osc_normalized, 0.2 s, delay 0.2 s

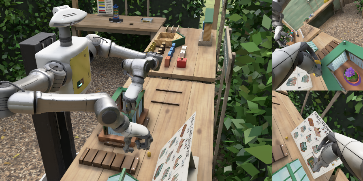R 557 -442 240, 0 1 -100, 86 50 0, 19, tips 16 26 122, 17 76 123, 7 47 80, -11 44 71. L 430 -131 195, -1 -2 -100, 15 99 -2, 3, tips 18 -38 122, 19 -65 123, 7 -48 68, -11 -47 60. Base. Camera 761 -1188 926, -23 84 -48, 96 26 -1

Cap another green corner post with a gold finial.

[0.000, 0.000, 0.000, 0.000, 0.000, 0.000, 0.63, 0.000, 0.000, 0.000, 0.000, 0.000, 0.000, 0.000, 0.000, 0.000, 0.000, 0.000, 0.000, 0.000, 0.000, 0.000, 0.000, 0.000, 0.000, 1.00, 0.000, 0.000, 0.000, 0.000, 0.000, 0.000, 0.000, 0.000, 0.000, 0.000, 0.000, 0.000, 0.000, 0.000, 0.000]
